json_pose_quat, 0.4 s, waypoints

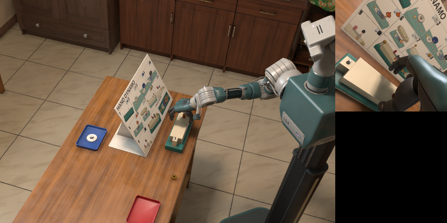R 325 -436 109, -9 -13 -99, 78 -62 1, 74, tips 15 2 124, 24 91 125, 7 91 125, -10 40 66, -21 39 59. Base. Camera 969 752 1481, -31 -64 -70, -92 38 6
{"arm": {"position": [0.325, -0.436, 0.109], "rotation": [0.039, 0.897, 0.434, -0.070], "gripper": 0.074, "thumb": [0.015, 0.002, 0.124], "index": [0.024, 0.091, 0.125], "middle": [0.007, 0.091, 0.125], "ring": [-0.010, 0.040, 0.066], "little": [-0.021, 0.039, 0.059]}, "base": [0.000, 0.000, 0.000]}

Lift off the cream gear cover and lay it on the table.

{"arm": {"position": [0.324, -0.434, 0.058], "rotation": [0.038, 0.899, 0.430, -0.070], "little": [-0.022, 0.039, 0.059]}}
